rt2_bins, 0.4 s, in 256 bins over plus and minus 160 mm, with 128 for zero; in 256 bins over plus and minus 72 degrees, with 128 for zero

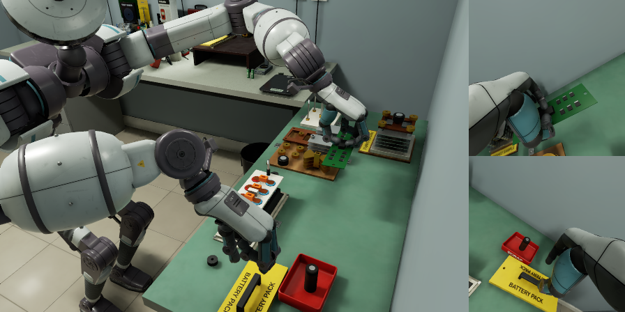R 829 -258 131, 0 0 -100, 100 -2 0, 23, tips 21 28 153, 22 88 154, 8 55 93. L 904 186 152, 5 1 -100, -100 -4 -5, 3, tips 25 -40 134, 28 -72 135, 9 -56 79. Base. Camera 1040 -680 674, -40 74 -54, 89 45 -5

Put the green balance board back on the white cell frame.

0 128 127 112 128 128 128 205 128 128 128 128 128 128 128 128 128 96 80 128 128 128 128 255 128 128 128 128 128 128 128 128 128 128 128 128
